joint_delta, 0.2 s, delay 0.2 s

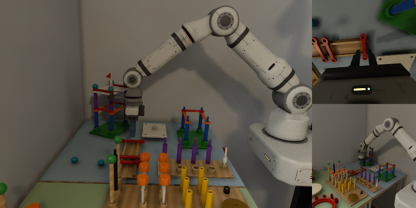R joints -1 45 86 0 50 0, 674 10 50, 0 0 -100, 2 -100 0, 23. Torso joints 404. Camera 585 856 433, 0 -96 -29, -100 -1 4

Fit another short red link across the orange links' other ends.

R500519502500479500500
